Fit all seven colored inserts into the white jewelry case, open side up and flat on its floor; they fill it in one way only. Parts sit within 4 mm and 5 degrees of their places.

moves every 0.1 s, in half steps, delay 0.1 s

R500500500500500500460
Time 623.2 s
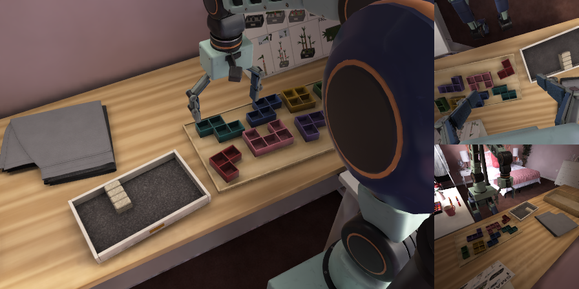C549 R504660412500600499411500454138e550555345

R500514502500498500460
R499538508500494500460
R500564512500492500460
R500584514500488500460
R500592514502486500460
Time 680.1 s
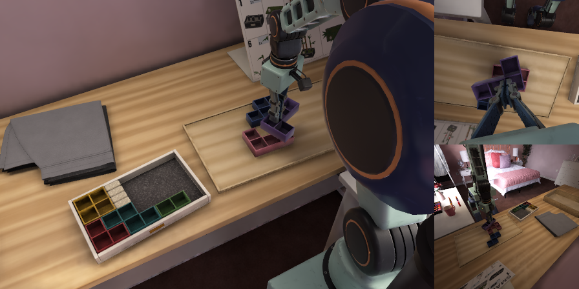C549 R536688434501600500437501422002e555564368

R416500451500466502500
R418500449498464500500
R416500451498464500500
R416498451500466500500
R416500449500464502500
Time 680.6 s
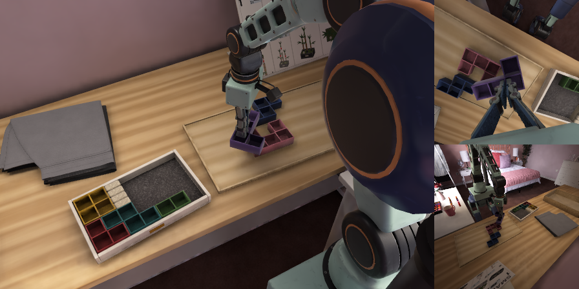C549 R513688421500600500466500406002e549562363

R418500449500464502500
R418500451500466500500
R416500451500466500500
R418500451500464500500
R418500449500464502500
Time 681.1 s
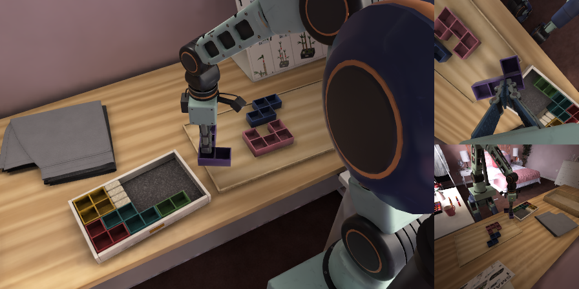C549 R490688407500600500499500400002e541564361

R416500449500464502500
R416502449500466500500
R418502451500466500500
R418504451500464502500
R423506454500466502500
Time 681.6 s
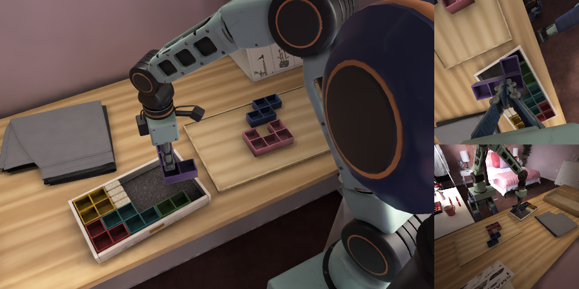C549 R467689393501600500532500405002e531568361

R435508459500472502500
R448508469500478502500
R463510477500484502500
R481522490
R494536497
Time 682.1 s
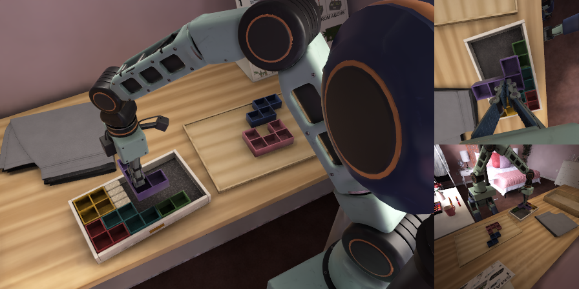C549 R451691384500600500555500416002e522574361

R500532500500500500500
R500522500
R500512500
R500510500
R502506500
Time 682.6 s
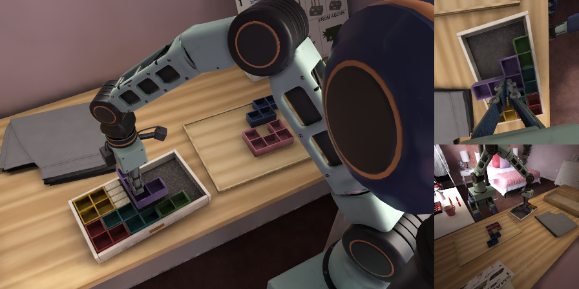C549 R450698383500600500556500417002e519577363

R502504500
hold
hold
R500502500
R500504498502500500500
R500506498
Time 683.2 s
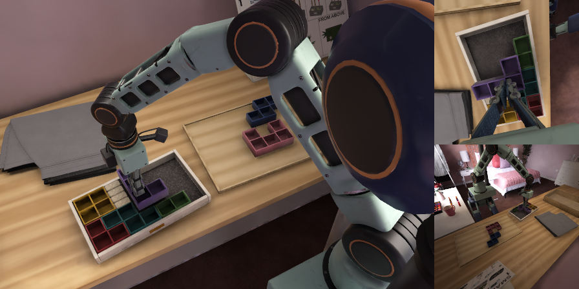C549 R450699383500600500555500417002e519577363

R500506500
R500512502
R498518500
R498522498
R498524498
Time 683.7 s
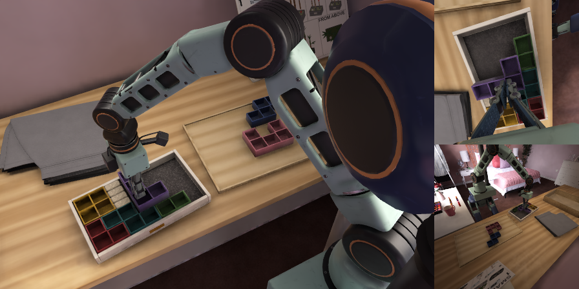C549 R450702383499600501555501417002e517578363

R498522498
R498516498
R500510500
R500508500
hold
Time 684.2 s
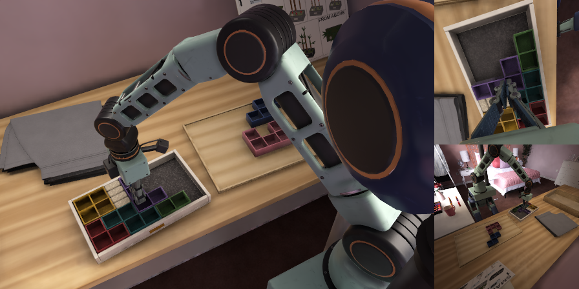C549 R450707383499600501555501417002e515581364

hold
R500504500500500500518
hold
hold
hold
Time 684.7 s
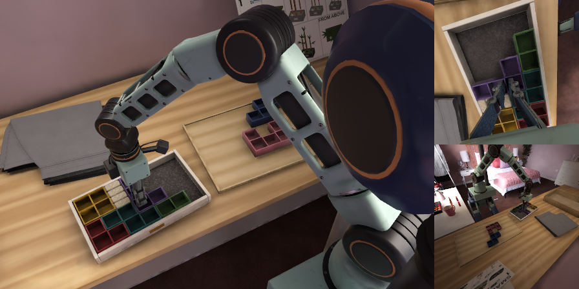C549 R450708383499600500555501417017e515581364

R500494500
R500474500
R504450501
R513436510500506500500
R523436521500510498500
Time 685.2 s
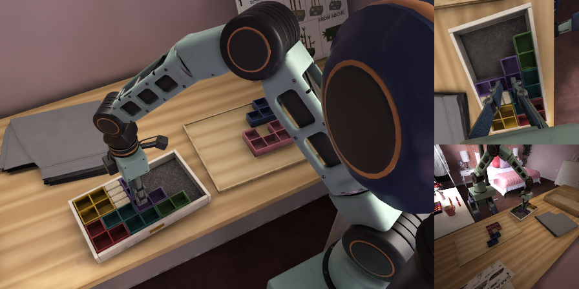C549 R450703383499600501555501417024e517578363

R532442530498512498500
R534452531498512500500
R524472519
hold
hold
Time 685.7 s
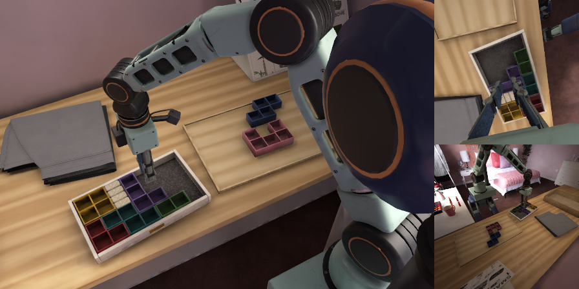C549 R457689389499600500548501412024e527571362

R500500502500500498500
hold
hold
R518502516
R540500537
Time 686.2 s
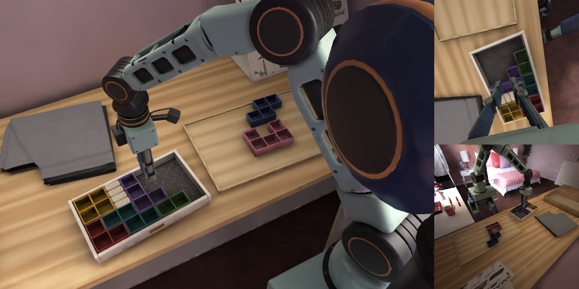C549 R457689389500600500548500412024e526571362

R557500558500502500500
R564500567500504500500
R570500569
R572498570500502500500
R574500570500502500500
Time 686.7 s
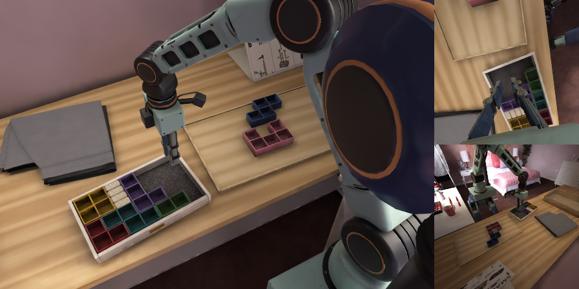C549 R472689404500600500546500411024e535569366

R572500570500502500500
R572500570
R572500570500502498500
R570500569500504498500
R571500572
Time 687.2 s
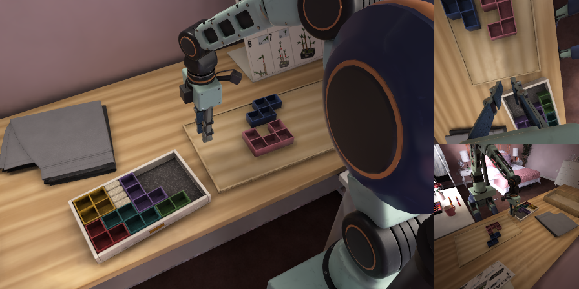C549 R492689423500600500545500411024e545569372

R571500572
R573500572502502500500
R572502570
R570502569500504500500
R571504572
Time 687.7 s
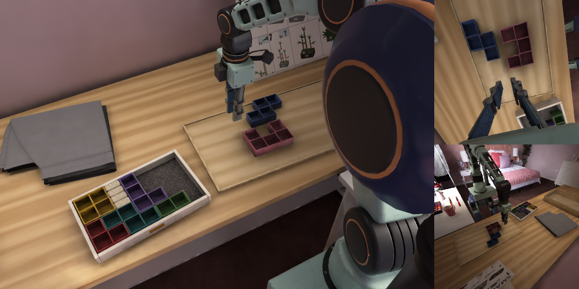C549 R512689443500600500543500410024e553573379

R570508569500502498500
R565512563502502498500
R557514556
R545512544502502500500
R530512532
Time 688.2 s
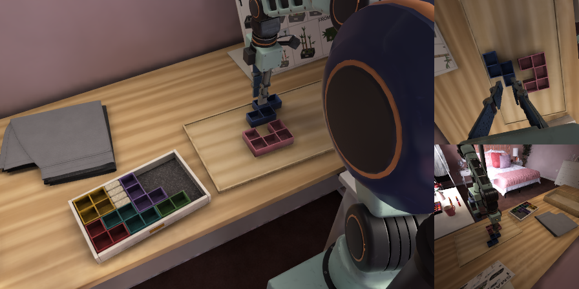C549 R530691460500600500541500409024e560580388

R516524516
R505536505
R500530500
R498516500
R500504500
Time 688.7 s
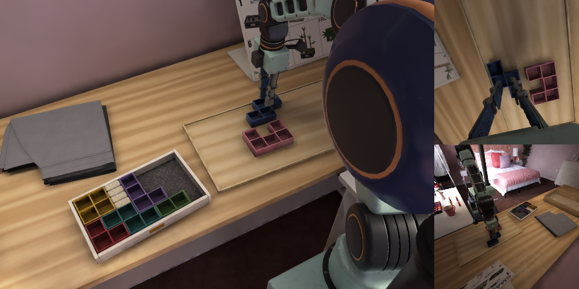C549 R534698465500600500540500408024e562585392

hold
hold
hold
R498512500
R496524499
R496534499
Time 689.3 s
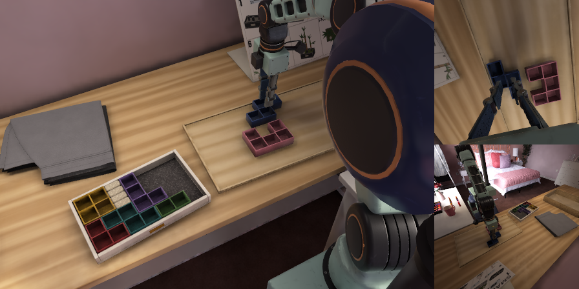C549 R534699465500600500540500408024e562586393

R498534502
R500528500
R500518500
R500508500
hold
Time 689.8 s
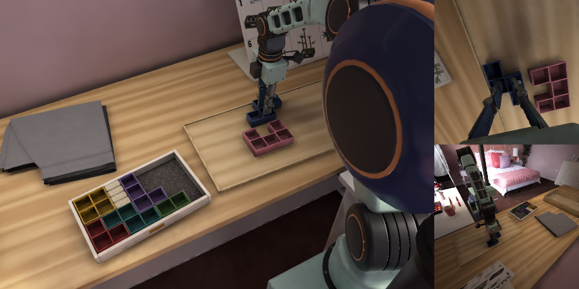C549 R534707465500600500540500408024e561589395

hold
R500500500500500500476
hold
hold
hold
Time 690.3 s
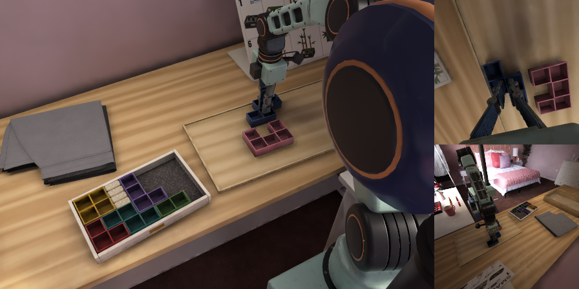C549 R534707465500600500540500408004e561590395

hold
hold
R500494500
R500482500
R500464500
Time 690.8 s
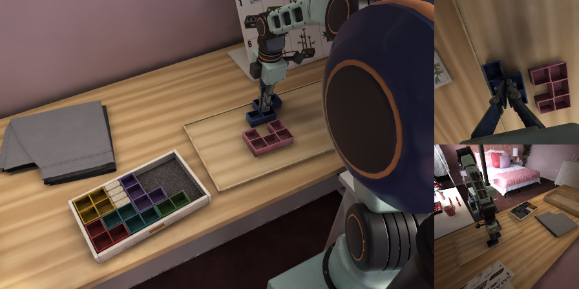C549 R534706465500600500540500408002e561589395

R500446500
R497444496498504500500
R491458489498514500500
R484468482500524500500
R477466473500532500500
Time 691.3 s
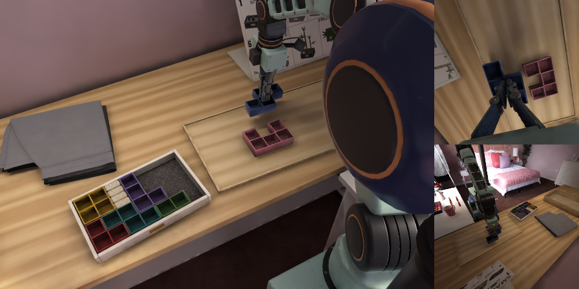C549 R532694463500600500533500406002e561584391

R476468471500530500500
R479478475500526500500
R486490482498518500500
hold
hold
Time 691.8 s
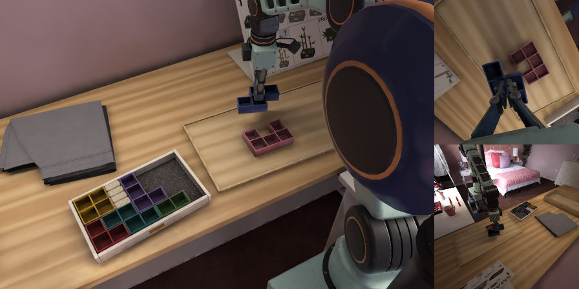C549 R527688457500600500511500401002e557577385

hold
hold
R484498480500510500500
R467500459500520500500
R451498441502528500500
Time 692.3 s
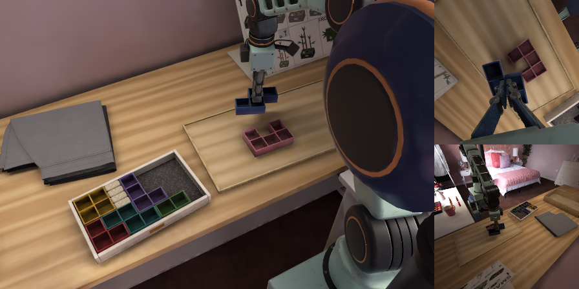C549 R525688454500600499506499400002e557577384

R442498432500532500500
R439498426500536500500
R437500423500538500500
R439500426500536500500
R439500426498536500500
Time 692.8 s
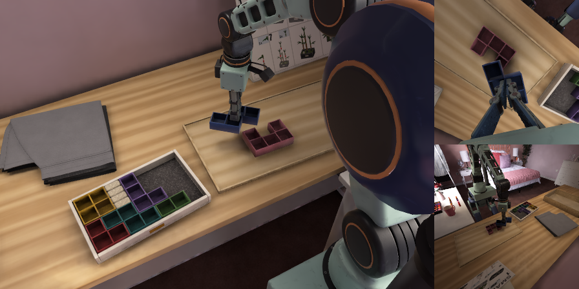C549 R509688435500600501474501404002e548569373

R439500426498536500500
R437500423498536502500
R437500425500536502500
R439500426500538500500
R439502426500538500500
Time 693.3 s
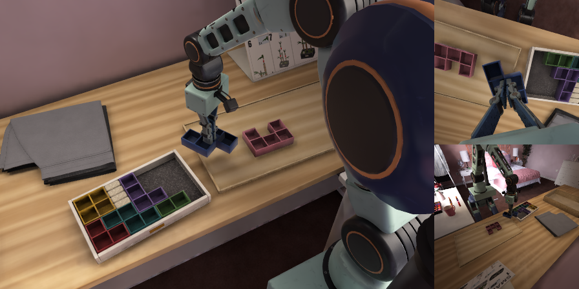C549 R492689415501600501443501418002e540565363

R439502426498536500500
R442504430498532502500
R449504439500530502500
R462504453500524502500
R472506466498516500500
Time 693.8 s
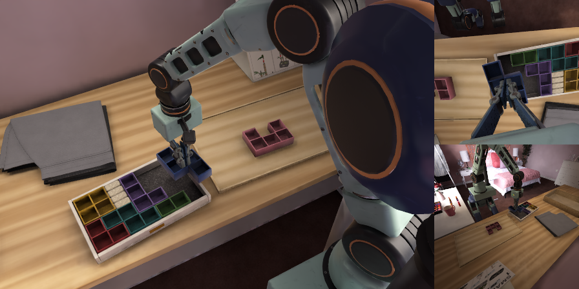C549 R477689396501600501420501440002e532564354

R486522484498508500500
R497536496
R500534500
R500522500
R500512500
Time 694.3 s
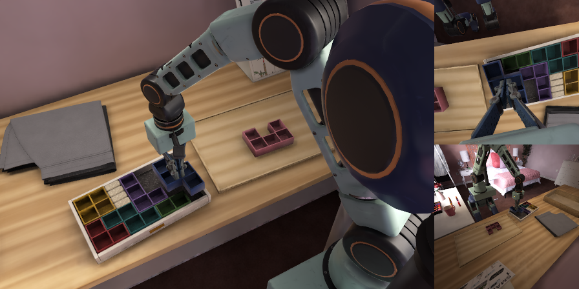C549 R474696393501600500417501444002e527567355

R502508500
R502506500
R500504502
hold
hold
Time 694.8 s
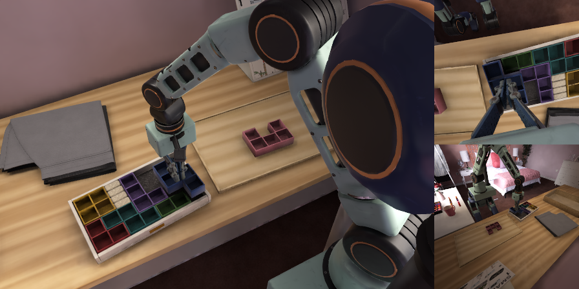C549 R474698393501600500417501444002e526568355

hold
R500504500
R498508500500502500500
R498510500
R498510500
R500512500
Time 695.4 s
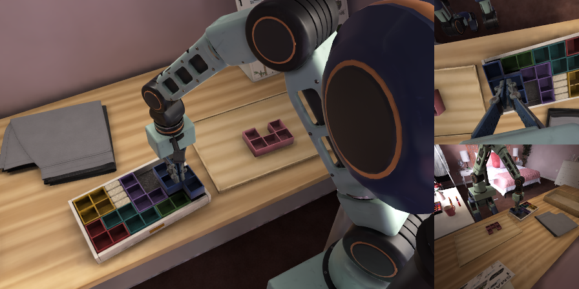C549 R474700393501600500417501445002e525569356

R500518500
R502522500
R502524498
R502520498
R500516498
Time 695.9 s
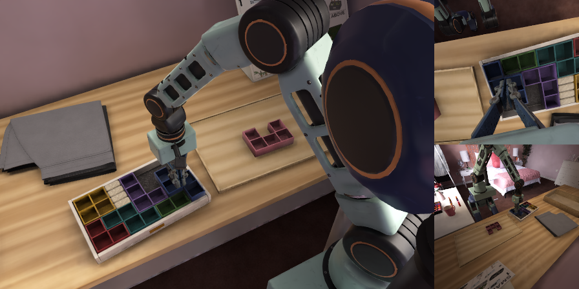C549 R474705393501600500417501445002e523571358

R500512500
R500508500
hold
hold
R500502500502500500518
R500496498
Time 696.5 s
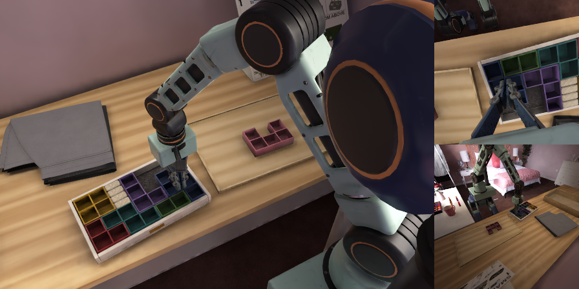C549 R474707393501600499417501445002e522572359

R500476498500500500500
R500454500500498500500
R504456502500492500500
R505472505500482500500
R509476509500472500500
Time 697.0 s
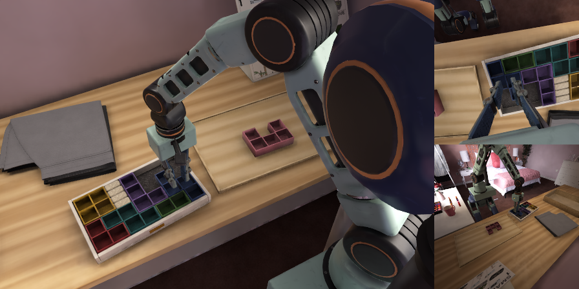C549 R475700393501600500418501443024e525568356

R513472510500468500500
R515470510500466500500
R517472512500466500500
R519474512500464500500
R520476515500466500500
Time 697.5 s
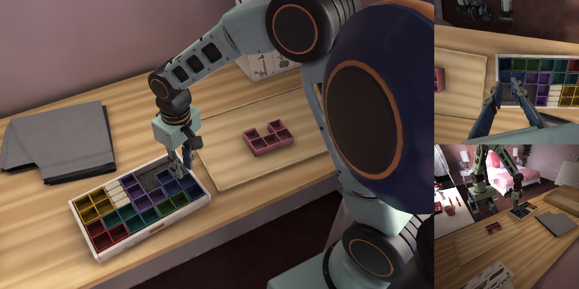C549 R478693396500600500438500421024e532565356

R517482512500472500500
R513488510500480500500
R507494505500488500500
hold
hold
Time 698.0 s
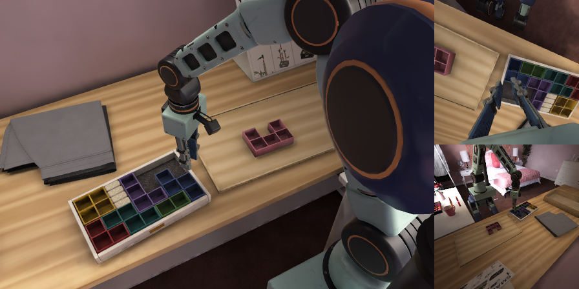C549 R482688398500600500458500409024e537563356

R522500515500492498500
R546500532500484498500
R567500545500476500500
R576500552500470500500
R582500555500468500500
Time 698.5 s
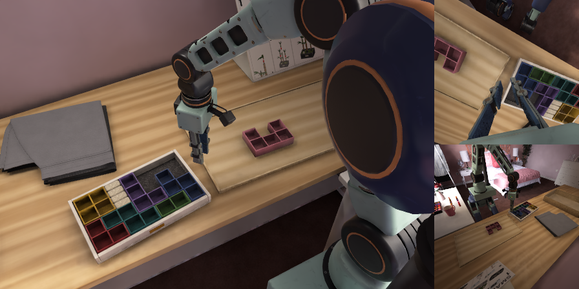C549 R491688405500600501469501405024e541562358

R585500557500466500500
R585500557500466498500
R583500557500468498500
R581500557500468498500
R583500557500466498500
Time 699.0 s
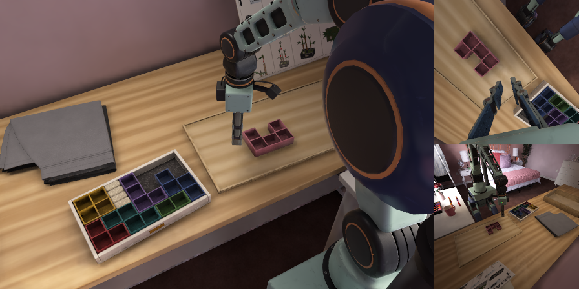C549 R514688420500600500500500400024e553562364

R583506557500466498500
R585510557500466500500
R576512550500470500500
R565512545502474498500
R552512535502480498500
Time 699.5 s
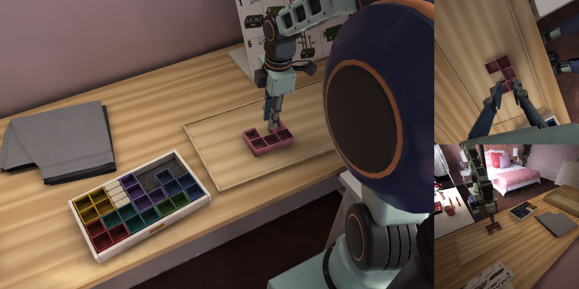C549 R536690435499600499531499405024e563565371

R537512525502486498500
R521524513500492498500
R505536505
R498530502502500500500
R498516500
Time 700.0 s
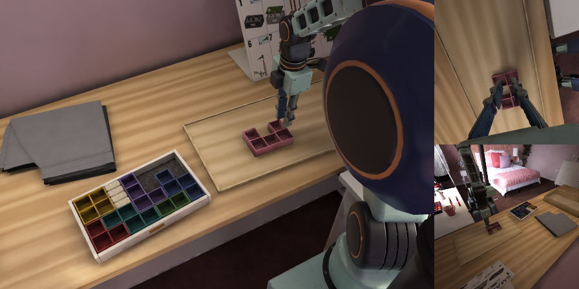C549 R545696441500600499542499409024e567569377

hold
hold
hold
R498512500
R496526501
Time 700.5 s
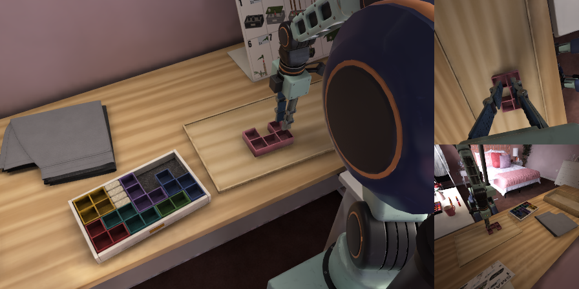C549 R545698441500600500542500409024e567570378

R496534501
R498536500
R500528500
R502520500
Re491504505
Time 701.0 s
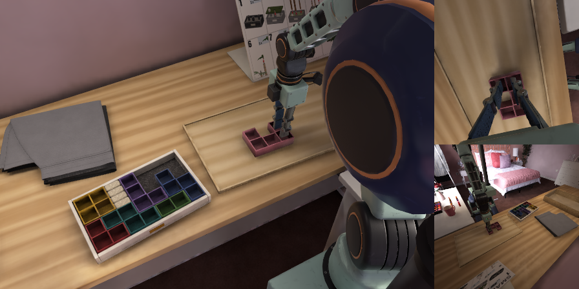C549 R544706441500600500542500409024e566574382

R500502500
R498500500500498500500
R500500500500500500476
R500500500500500500500
hold
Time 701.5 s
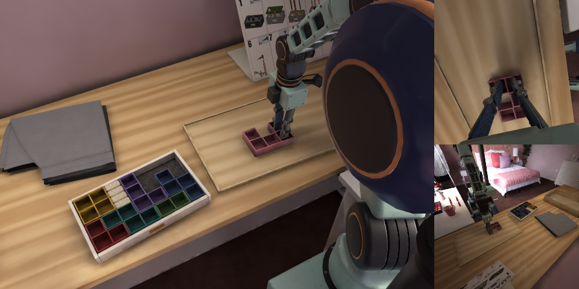C549 R544707441500600500542500409021e565574383

hold
hold
hold
R500498500
R500488500
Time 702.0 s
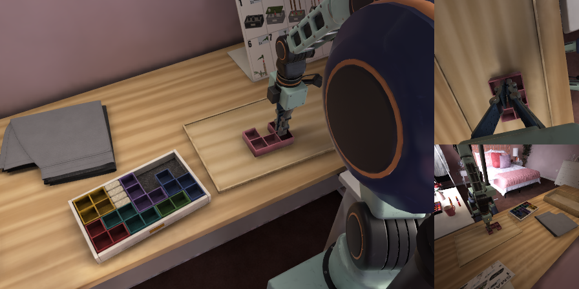C549 R544707441500600500542500409002e565574383

R500474500
R500454500
R498440498498502500500
R485440494498510500500
R469450488500518500500
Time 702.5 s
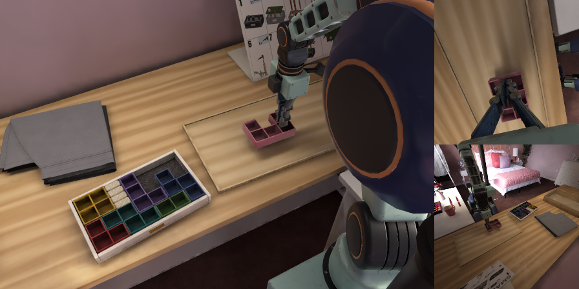C549 R544696441500600500541500409002e566570378

R458460483500520500500
R458470483500522500500
R473484489500534502500
R491494495498550502500
R500498500498568502500
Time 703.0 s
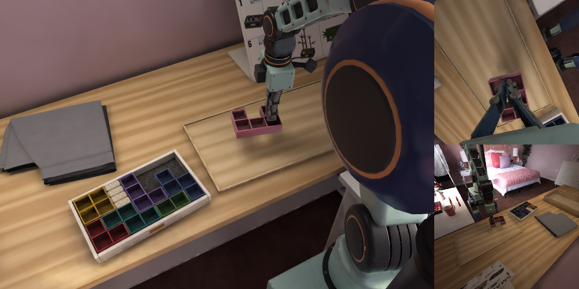C549 R535688437500600500515500401002e561565371

R500500502500580500500
R500500500500586500500
R500500500500590500500
R500500500500590500500
R500500500502590500500
